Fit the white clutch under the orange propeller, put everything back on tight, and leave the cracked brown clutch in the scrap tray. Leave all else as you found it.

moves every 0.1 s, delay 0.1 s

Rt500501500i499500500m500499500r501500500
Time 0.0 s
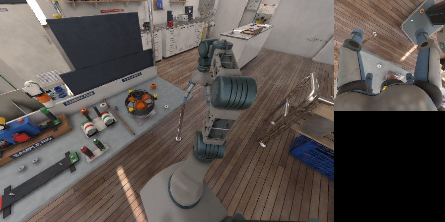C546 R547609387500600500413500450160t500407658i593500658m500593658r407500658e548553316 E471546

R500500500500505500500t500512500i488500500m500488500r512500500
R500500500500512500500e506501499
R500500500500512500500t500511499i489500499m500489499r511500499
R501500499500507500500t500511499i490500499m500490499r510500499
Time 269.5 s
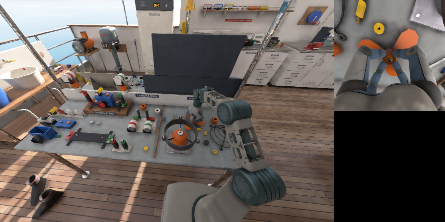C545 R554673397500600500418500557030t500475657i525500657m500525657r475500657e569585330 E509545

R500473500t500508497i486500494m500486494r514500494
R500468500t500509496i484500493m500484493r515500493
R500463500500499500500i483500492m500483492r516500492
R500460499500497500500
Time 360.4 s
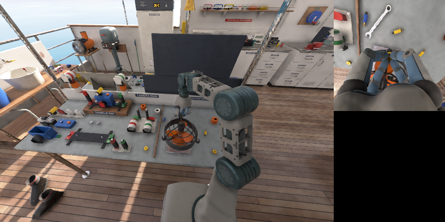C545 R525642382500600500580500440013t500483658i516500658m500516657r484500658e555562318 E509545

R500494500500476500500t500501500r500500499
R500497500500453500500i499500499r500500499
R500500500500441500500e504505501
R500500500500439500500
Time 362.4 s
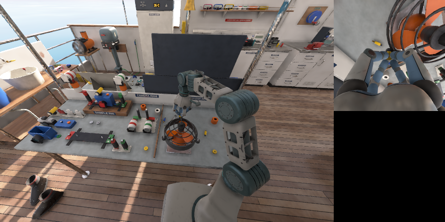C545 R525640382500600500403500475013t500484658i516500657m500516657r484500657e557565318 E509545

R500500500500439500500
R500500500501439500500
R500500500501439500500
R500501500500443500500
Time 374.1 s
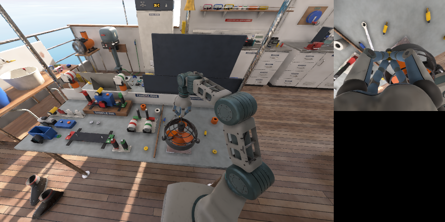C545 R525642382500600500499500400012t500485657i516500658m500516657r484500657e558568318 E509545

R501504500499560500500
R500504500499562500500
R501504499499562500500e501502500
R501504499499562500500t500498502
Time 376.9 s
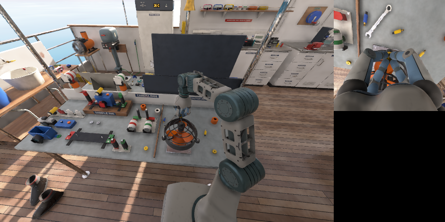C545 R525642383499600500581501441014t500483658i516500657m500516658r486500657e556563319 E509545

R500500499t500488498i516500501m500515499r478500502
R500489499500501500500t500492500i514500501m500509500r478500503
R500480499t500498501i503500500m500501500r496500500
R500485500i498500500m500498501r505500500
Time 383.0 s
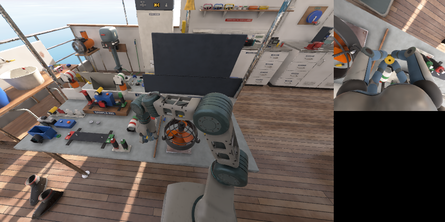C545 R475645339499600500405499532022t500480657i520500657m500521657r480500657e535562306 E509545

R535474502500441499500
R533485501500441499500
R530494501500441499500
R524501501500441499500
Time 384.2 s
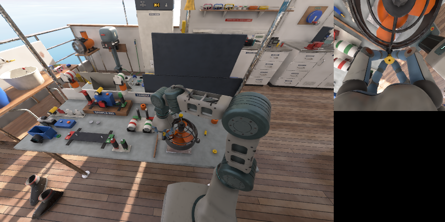C545 R496639340500600500477500403022t500480657i520500657m500521657r480500657e552556299 E509545

R500504500
R501506500
R500507500
R500507500
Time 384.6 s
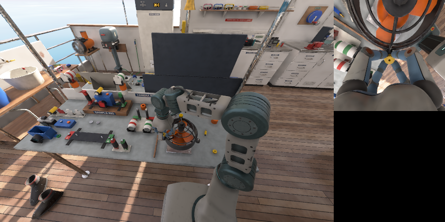C545 R496641340500600500477500403022t500480657i520500657m500521657r480500657e552556300 E509545

R500506500
R500505500
R500505499500502500500
R500505499500514500500
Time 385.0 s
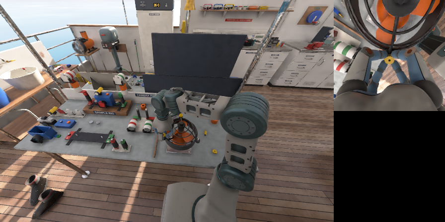C545 R496643340500600500477500403022t500480657i520500657m500520657r480500657e552556300 E509545

R500501499500525501500
R500500499500520500500
R499500499500508500500t500508496i486499493r514499493
Ri486499493r514499493
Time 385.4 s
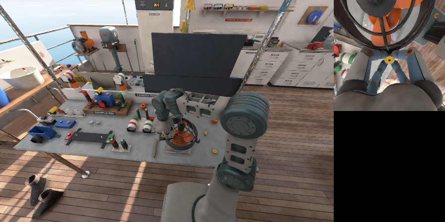C545 R496644340500600500454500411021t500480657i521500657m500520657r480500657e552556300 E509545

Ri486499493r513499493
Rt500506497i490499495m500490495r510499495
Rt500502499i496500498m500497498r503500498
R500499499t500499500i501500500m500501500r499500500
Rt500497500i503500500m500503500r497500500
Ri503500500m500503500
hold
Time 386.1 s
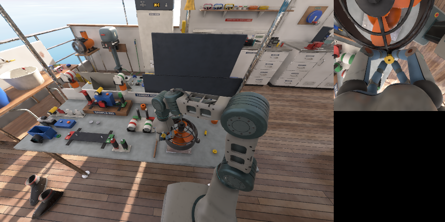C545 R496644340500600500453500412026t500477657i523500657m500522657r478500657e552556300 E509545

Rr499500500
hold
R500499500
R500496500
R500493500
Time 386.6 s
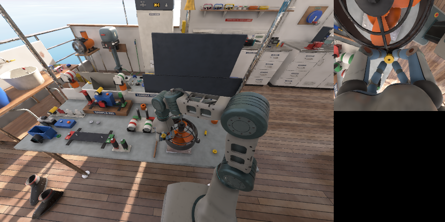C545 R496644340500600500453500412029t500476657i525500657m500524657r476500657e552556300 E509545

R500488500
R500484500r499500500
R500488500t500499500m500501500
Ri501500500r498500500
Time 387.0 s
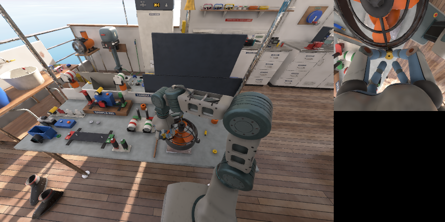C545 R496638340500600500453500411029t500476657i525500657m500524657r476500657e553556299 E509545

hold
Rt500499500
R500500500500498500500t500504501i495500501m500495501r505500501
R500500500500489500500t500509500i495500500m500491500r510500500
R500500500500480500500t500504500i495500500m500496500r505500500
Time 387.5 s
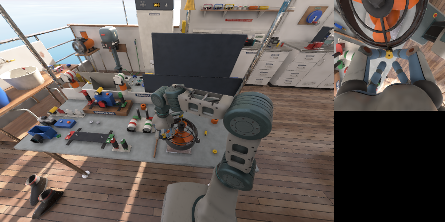C545 R496638340500600500454500411029t500476657i525500658m500524657r475500657e553556299 E509545

R500501500500475500500t500505500i494500500m500495500r505500500
R500501500500474500500t500501500i496500499m500497499r503500499
R500501500500473500500t500505498i492500496m500492497r508500496
R500500500500473500500t500501499i497500499m500498499r502500499
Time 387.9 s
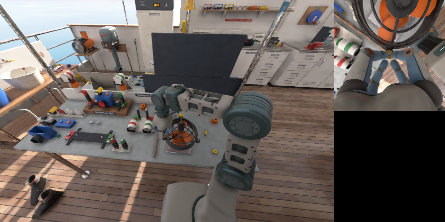C545 R496638340500600500486500401016t500483657i518500658m500517657r483500657e553556299 E509545

R500500500500474500500t500503499i495500498m500496498r505500498
R500500500500474500500t500505498i492500497m500493497r508500497
R500500500500474500500t500499502i502500502m500502502r498500502
R500501500500476500500t500499501i501500501m500500501r499500501
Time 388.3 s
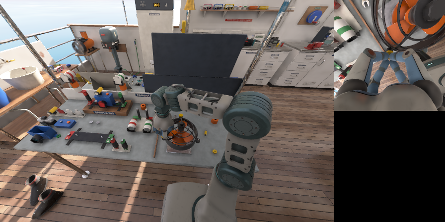C545 R496638340500600500525500403007t500487655i512500655m500512655r489500655e553556299 E509545

R500507500501485500500t500497502i503500502m500503502r497500502
R500511500501498500500i503500501r497500501
R501508499500524500500
R500505499499547500500i503500502
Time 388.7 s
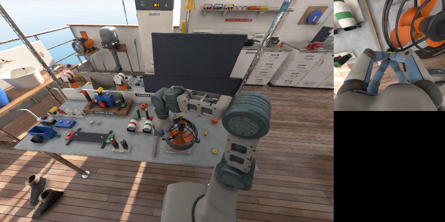C545 R496640340500600500545500411011t500484658i513500656m500514657r486500657e552556299 E509545

R500505499499559500500i504500503
R500505499500562500500i505500503m500502501
R500505499500562500500
R499505499499562500500i506500504
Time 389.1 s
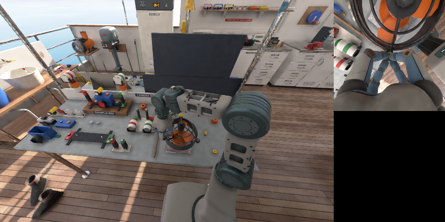C545 R496641340500600501471501404012t500484658i513500655m500515657r484500657e552556300 E509545

R499505499499562500500t500500499i507500504
R499505499500562500500i508500505m500503501
R499505499500562500500t500501500i509500505
R499505500500562501500i510500505
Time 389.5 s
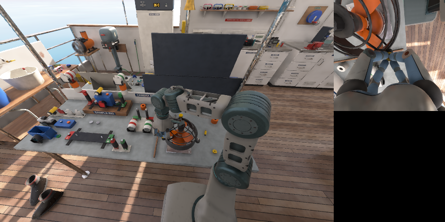C545 R496641340500600500407500463012t500484657i512500655m500515657r484500657e552555300 E509545

R499505500500562500500i511500505
R500505500500562500500i512500506
R500505500500562500500i513500506m500499500
R500505500500562500500t500499500i514500507
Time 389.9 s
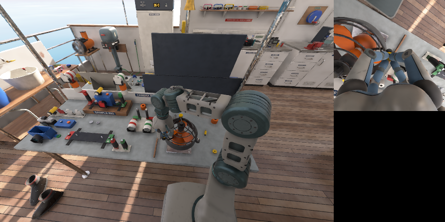C545 R496641340500600500413500549014t500484657i512500655m500517658r484500657e552555300 E509545

R500505500499563500500i515500506
R500505500499563500500i516500507
R500505500500562500500i517500507m500499499e502507502
R500505500500562499500i518500507
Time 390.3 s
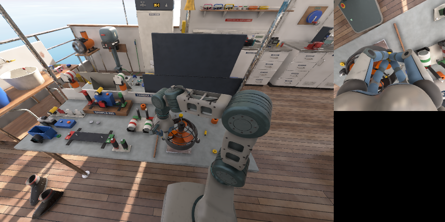C545 R496641340499600500484500599014t500484657i512500656m500517658r484500657e551554300 E509545

R500505499500562500500i519500507
R498506501500562500500
R499506501500562500500i518500507
R501505501499563500500
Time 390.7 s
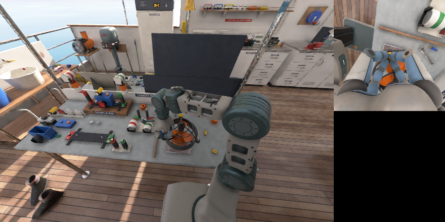C545 R496641340500600501566500575013t500484657i513500656m500516657r484500657e553556299 E509545

R501506501499563500500i519500507
R501506501499558499500i519500507
R501506501499537499500
R501506501499515499500i519500507
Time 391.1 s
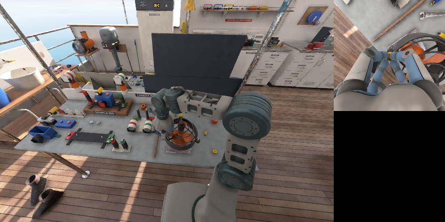C545 R495641340499600501600501497013t500484657i515500657m500516657r484500657e552556300 E509545

R502506501499504500500
Re500510500
Ri519500507
hold
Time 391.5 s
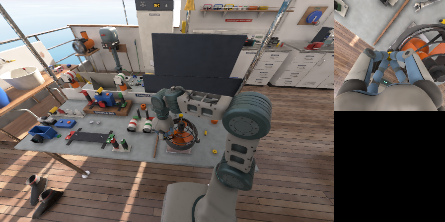C545 R495641340499600501599501485013t500484657i515500657m500516657r484500657e552556300 E509545

R502501501
R502497501499497499500i520500507
R501496502499476499500i508500503
R500497500500453500500i490500496
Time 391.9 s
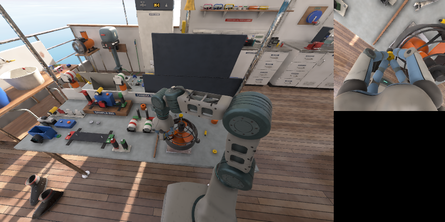C545 R496640340500600500599500486013t500484657i530500663m500516657r484500657e552556299 E509545

R500499500500442500500i485500494
R500500500500440500500i488500495
R500500500500439500500
R500500500500439500500i497500499
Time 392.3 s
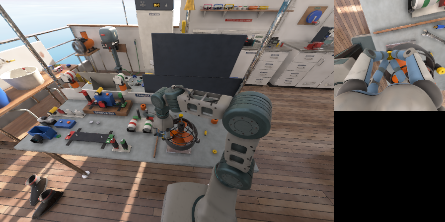C545 R496640340500600500581500559013t500484657i519500658m500516657r484500657e552556299 E509545

R500500500500439500500
R500500500500439500500
R500500500500439500500
R500500500500439500500
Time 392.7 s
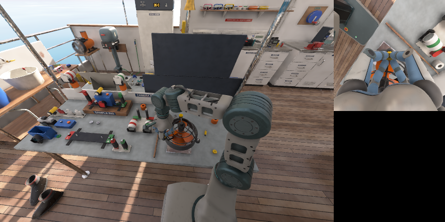C545 R496640340500600500505500600013t500484657i516500657m500516657r484500657e553555299 E509545

R500500500500439500500
R500500500500439500500
R500500500500439500500
R500500500500439499500
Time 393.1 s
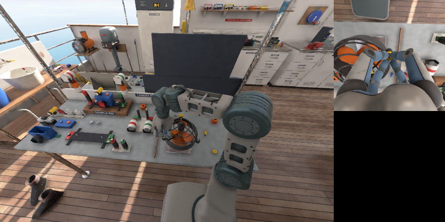C545 R496640340499600500425500566013t500484657i516500657m500516657r484500657e553555299 E509545

R500500500501439499500
R500500500500439500500
R500500500500439500500
R500500500500439500500
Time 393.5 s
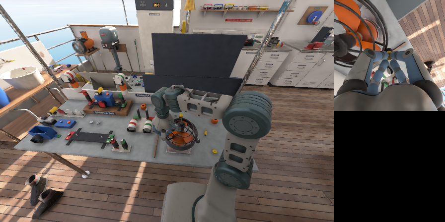C545 R496639340500600500401500483013t500484657i516500657m500516657r484500657e552555299 E509545

R500500500500439500500
R500500500500439500500
R500500500500439500500
R500500500501439500500
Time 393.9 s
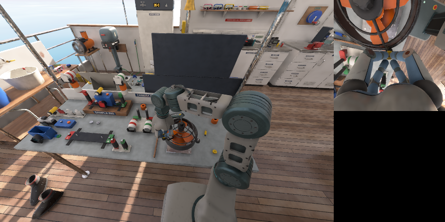C545 R496640340500600500451500413013t500484657i516500657m500516657r484500657e552555300 E509545

R500500500501439500500
R500501500500443500500e502504500
R500506500500464500500
R501509499500490500500
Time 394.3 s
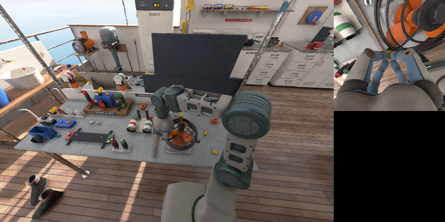C545 R496640340500600500536500407013t500484657i516500657m500516657r484500657e552556299 E509545

R500507500500522500500
R500504500500547500500
R500504500500560500500
R500504500500563500500
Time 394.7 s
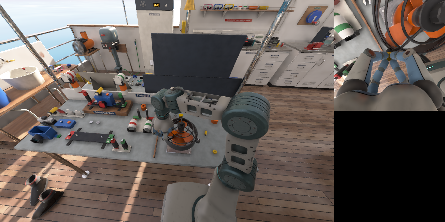C545 R496642340500600500515500401013t500484657i516500657m500516657r484500657e552556300 E509545

R500504500499562500500m500500501
R500504499499562501500t500500501i500500501
R500504499500562500500r500500501
R500504499500562500500
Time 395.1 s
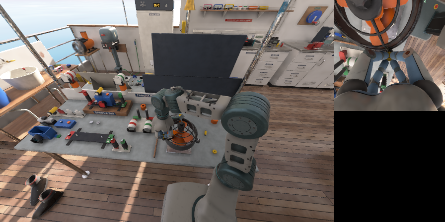C545 R496642340500600500432500426013t500484657i516500657m500516658r484500657e552556300 E509545

R500504499499562500500
R500504499499562500500
R500504499499562500500
R500504499500562500500
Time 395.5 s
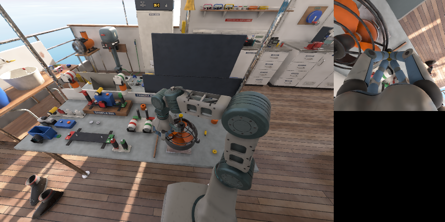C545 R496641340500600500400500507013t500484658i515500657m500516658r484500658e552556300 E509545

R500504499500562500500i501500501
R500504499499562500500r501500500e499503502
R500504499499562500500t500499500r501500499e501504501
R500504499500562500500i502500501
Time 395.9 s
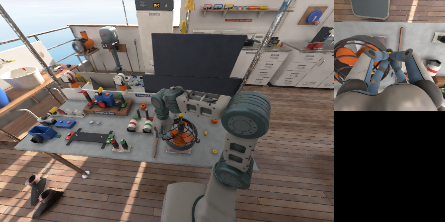C545 R496641340500600500443500582013t500484658i515500658m500516658r484500658e552556300 E509545

R499504499500562500500m500500499
R499504499500562500500
R500504499500562500500r501500499
R500504499500562500500i503500501
